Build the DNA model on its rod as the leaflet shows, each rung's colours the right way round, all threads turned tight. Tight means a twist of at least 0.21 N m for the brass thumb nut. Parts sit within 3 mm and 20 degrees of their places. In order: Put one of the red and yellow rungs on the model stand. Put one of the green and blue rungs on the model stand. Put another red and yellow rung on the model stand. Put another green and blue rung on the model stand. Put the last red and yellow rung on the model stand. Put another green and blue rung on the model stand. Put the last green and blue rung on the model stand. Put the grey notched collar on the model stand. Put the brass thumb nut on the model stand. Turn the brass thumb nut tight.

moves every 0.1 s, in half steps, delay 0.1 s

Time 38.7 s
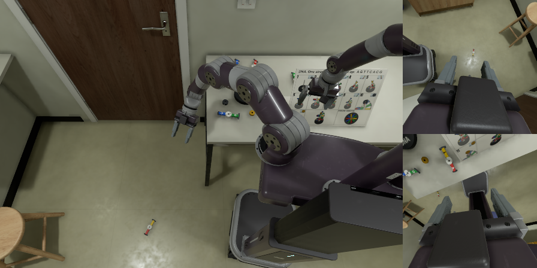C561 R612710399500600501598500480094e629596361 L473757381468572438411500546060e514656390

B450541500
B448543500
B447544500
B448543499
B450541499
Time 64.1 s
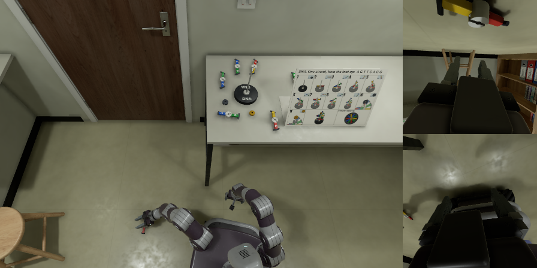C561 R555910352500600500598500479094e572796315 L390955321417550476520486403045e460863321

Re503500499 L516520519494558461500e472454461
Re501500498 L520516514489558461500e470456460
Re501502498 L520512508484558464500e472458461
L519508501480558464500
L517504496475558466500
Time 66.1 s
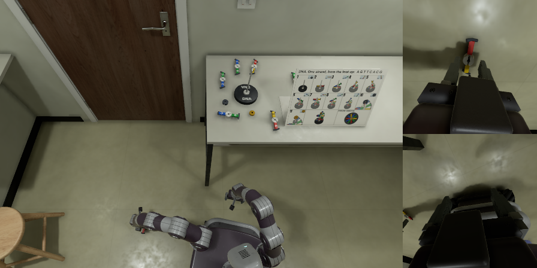C561 R555910352500600501598500479094e573797315 L400964318500600500402500517045e438849307

hold
hold
hold
hold
hold
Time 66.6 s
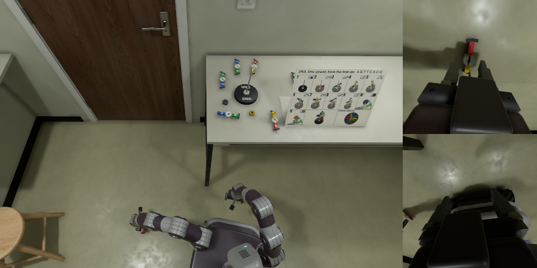C561 R555910352500600501598500479094e573797315 L400964318500600500401500517045e438849308

hold
L498512484
L497528471
L498544473500498500500
L500550485
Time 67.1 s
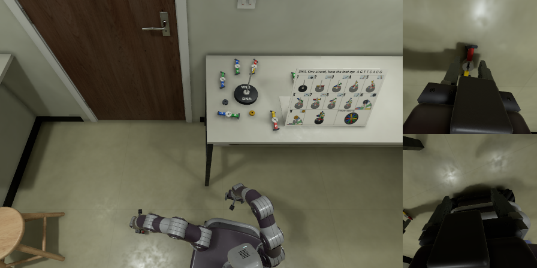C561 R555910352500600501598500479094e573797315 L399970314500600500401500517045e436854305

L500542494
L500526500
L502512501
hold
L500498500
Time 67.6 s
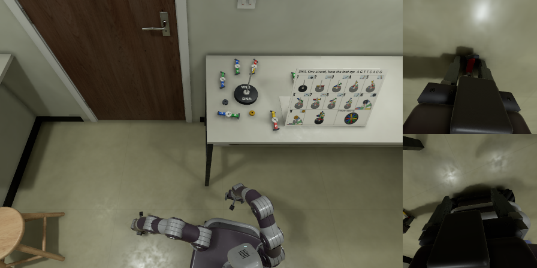C561 R555910352500600501598500479094e573797315 L399977313500600500401500516045e435860305

hold
hold
hold
hold
hold
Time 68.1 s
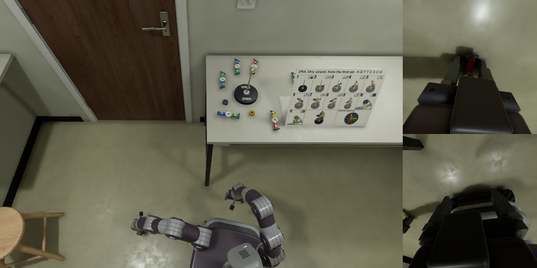C561 R555910352500600501598500479094e573797315 L399977313500600500401500516045e435860305

hold
hold
hold
hold
hold
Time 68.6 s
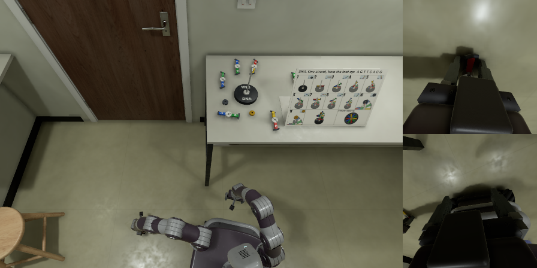C561 R555910352500600501598500479094e573797315 L399977313500600500401500516045e435860305

hold
hold
hold
L500498500500500500460
L500498500500500500460
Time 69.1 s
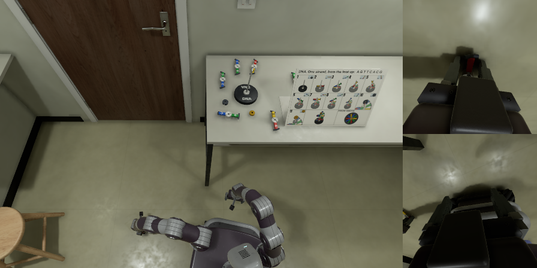C561 R555910352500600501598500479094e573797315 L400977313500600500401500516045e435860305

L500498500500500500460
L500498500502500501485
hold
hold
Le492498503
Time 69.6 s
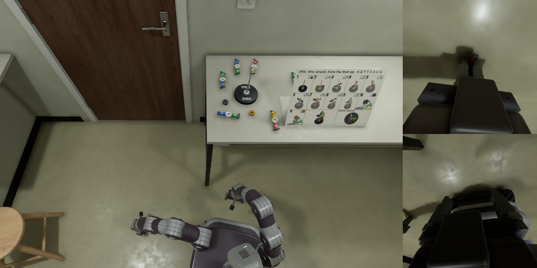C561 R555910352500600501598500479094e573797315 L399977313500600500401500516013e435860305

L500496500e487492506
Re499498502 L500482504499502502500e491476507
L505462510500504504500
L520442531503512510500
L540432557506522517500
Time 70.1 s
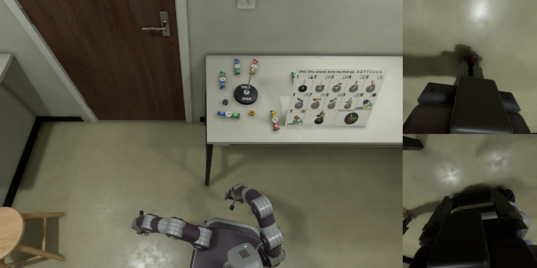C561 R555910352500600501598500479094e572796315 L401970316496600501402495521013e436851307

L562434572508532524500
L577440573509538527500
Re501500498 L587442569512544529500e563432538
Re501500496 L592440566514546529500e563438531
L598436569521548528500
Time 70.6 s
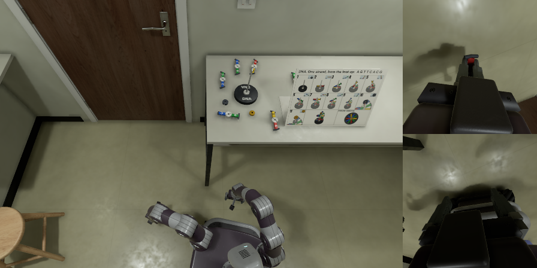C561 R555910352500600500598500479094e573796315 L421953334473595516420469551013e452831317

R500498500502500501466 L597434566525550523500
R493500502507502505500 L600432569533552515500
R486502503517506511500 L601432572535554509500
R481500505531512519500 L601432570539556505500
R479496511544514524500 L604430569541556499500
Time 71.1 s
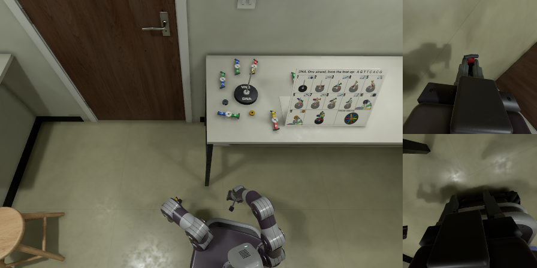C561 R553910353495599509597507477060e573796314 L444937350473583549451444567013e464821318

R479484515550514531500 L606426563541556495500
R479472515550512537500 L607422557542556493500
R476460512544508545500 L606418553542556491500
R472452506535500553500 L606416546542556491500
R468446500526494560500 L605414539542558491500
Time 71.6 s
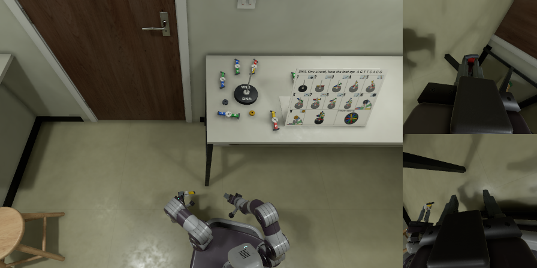C561 R546902356463577552582553480060e577793306 L475915367514556582484420558013e470813317

R466442493519488561500 L602412530542558491500
R468438489510482562500 L598412519542558491500e513494505
R472434489506476562500 L597412510540558490500
R482432486504474562500 L593416498539558489500
R490428483501474563500 L589418488537560489500
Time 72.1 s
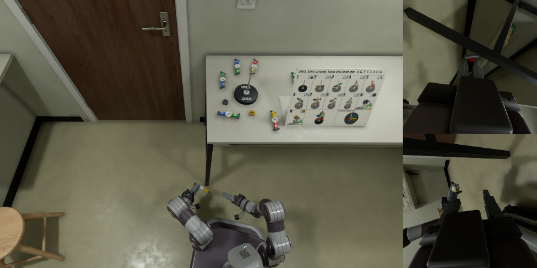C561 R539888354425543549548588495060e585795310 L499894372555527579499406533013e473811318

R497434480498474555500 L580424478533558487500
R501442481499476547500 L571432472530556488500
R496458488499482536500 L554446472523546490500
R491472494499488525500 L537460476516536493500
R490484498499492514500 L524474482510524495500
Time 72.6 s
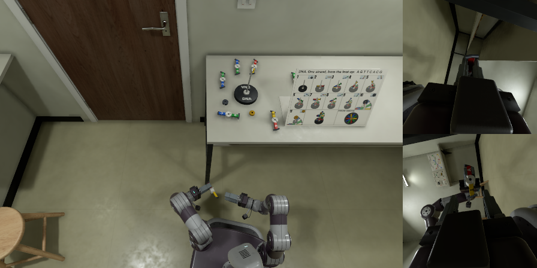C561 R537872349405506531506600499060e593802319 L518876365589502546499400507013e477809323

R491492501 L516482487508516497500
L511488489505510498500
L505492493504506500500
R500500500 L504494495503506499500
L504494495503506499500
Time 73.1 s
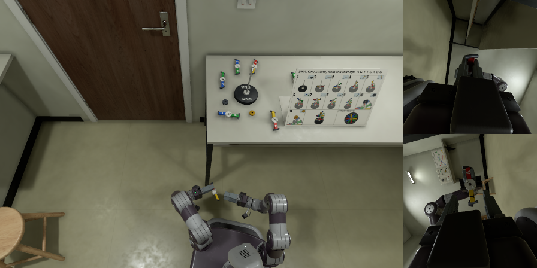C561 R536872349405504530503600498060e592802320 L520874363593499538498400502013e478809324

L506494496503504499500
L506494496503504499500
L503494497
L501496498500502500500
hold
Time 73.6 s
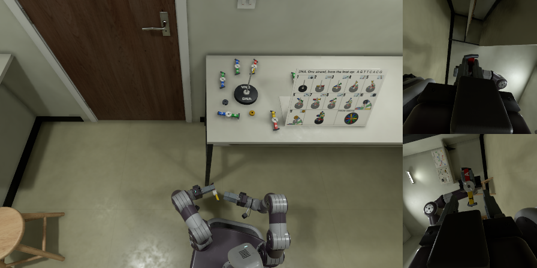C561 R536872349405504530504600498060e592802320 L521872362594498535497400501013e478809324

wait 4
R501498498
hold
hold
R478496506502502501500
R458496514504504501500
R448498516503504499500
R450500517
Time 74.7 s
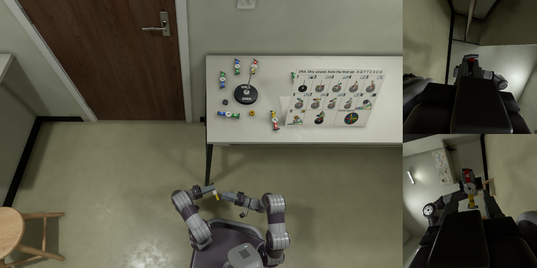C561 R530871351405503531503600500060e586803320 L521873362594498534497400501013e478809324

R458498514
R473498509
R486498503
R496500500
hold
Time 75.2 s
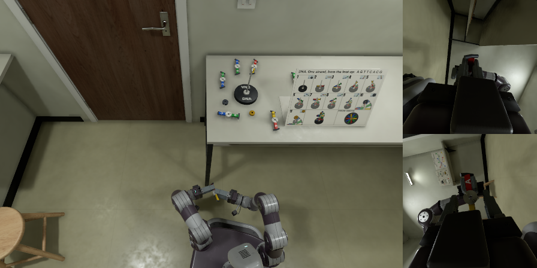C561 R522871354405504532504600500060e581803320 L521873362594498534497400501013e478809324

hold
hold
R500498500499502502490
R500500500501502503460
R500500500502500501460
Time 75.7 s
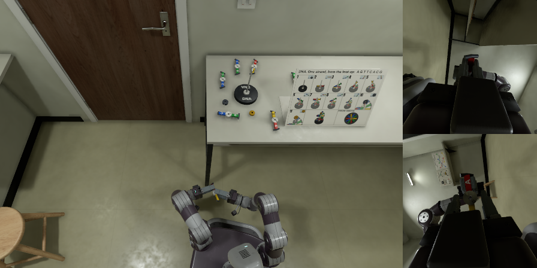C561 R522872354406503533503600500035e581803320 L521873362594498534497400501013e478809324

R502498501500500500490
R500498500500500500490
R500498500500500500490
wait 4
L501498498500500500533
hold
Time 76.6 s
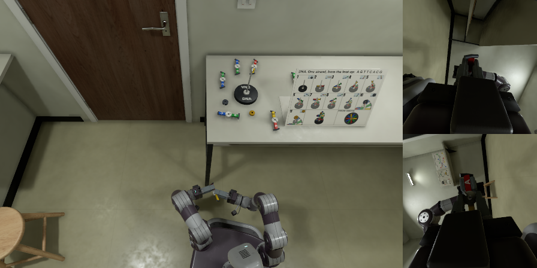C561 R522872354405503532503600500030e581804320 L521873362594498535497400501013e478809324

hold
hold
L489500496
L470500488
L449506482508504507514
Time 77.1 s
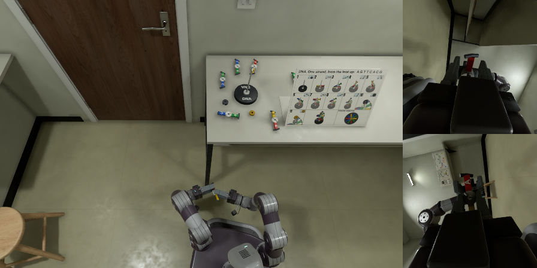C561 R522872354405503532503600500030e581804320 L520873362594498535497400501046e477809324

L432516477518510520500
R513502505499504497500 L435526481527514530500
R533508515498510493500 L454534491536520540500
R555522528496524483500 L470540501543524545500
R578540542491540473500 L476540506544526545500
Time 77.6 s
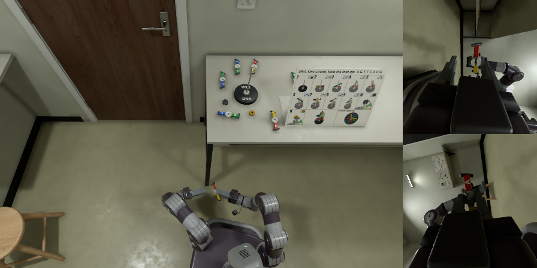C561 R526873357408507537507600498030e584802320 L505879357596514524520404478060e470810321

R595554542488550465500 L476540508543526545500
R605558533483554461500 L473542509543526545500e514500497
R614560521479554460500e513476473 L470542512543526545500
R620560511477554461500e511478478 L467540513541528544500
R628558503477554461500 L466542515541528544500
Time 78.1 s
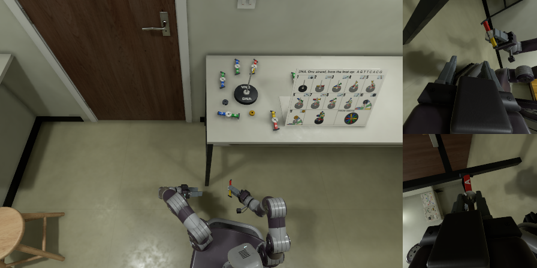C561 R553888365440540569532591476030e590797314 L497891360588545513542435437060e473809322

R635556495475554460500 L466544515543528545500
R637550490475554460500e506484474 L464538516541528542500
R639544486472556461500 L461536517540530541500
R641538480472556463500 L466532517533528537500
R641532476473554466500 L473522515527522530500
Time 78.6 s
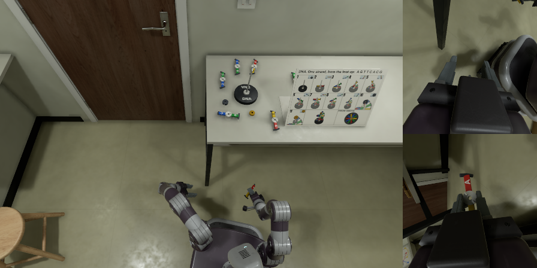C561 R589902364495569573539568438030e593794310 L488902364569571513537481409060e476809321

R640530471472554467500 L480514512519516523500
R640526467471556469500 L487510506511510515500
R636520466472556474500 L492506503507506509500
R635516463471556476500 L495502502506504507500
R635514458470556477500 L496500500
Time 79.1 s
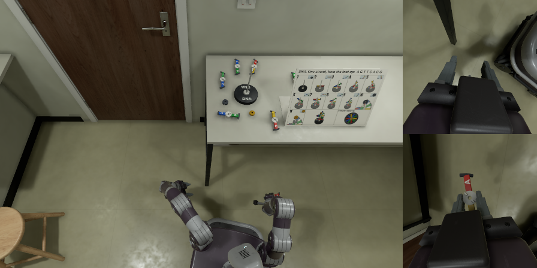C561 R626909356543579543515540410030e600797316 L483906367559579516527499404060e477809321

R630512453469558481500 L498500499501502503500
R617512449468556488500
R601514445468552494500 L500498500500500500500
R576514448473542498500
R551512458480532503500
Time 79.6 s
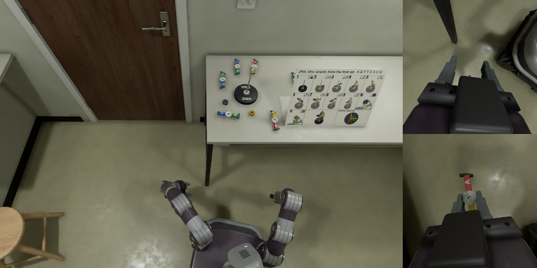C561 R657913343561579493472513405030e614804324 L483906367558580516526500404060e477809321

R531508471486522503500
R518504481490514503500
R511502489494508504500
R506502491497506503500
R505502493497504501500
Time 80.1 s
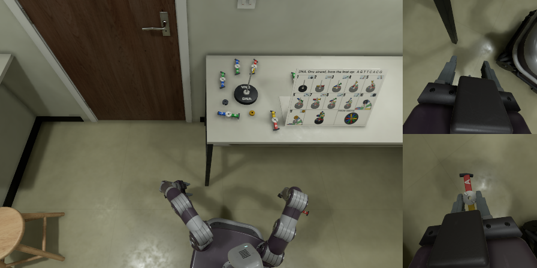C561 R663915336555580475457502410030e619807325 L483906367558580516526500404060e477809321

R504500495497504501500
R503500497
hold
R501498498
hold
